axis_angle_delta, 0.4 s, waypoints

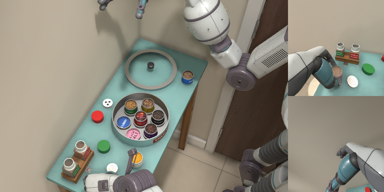R 655 -45 467, 18 98 -9, 98 -19 -12, 119, tips 21 -14 152, 30 130 154, 6 130 155. L 579 359 48, 21 -37 -90, -87 -50 1, 27, tips 21 -25 153, 22 -90 154, 9 -54 89. Camera 261 769 1248, 21 -54 -81, -93 -36 0

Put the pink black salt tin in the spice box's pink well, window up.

right position: 0.0 0.0 0.0
left position: -0.4 -3.5 5.5; rotation: -0.01 -0.02 -1.00 6.1; gripper: 1.2; thumb: 0.1 -1.7 -0.3; index: 0.2 1.7 -0.3; middle: 0.0 0.0 -0.7
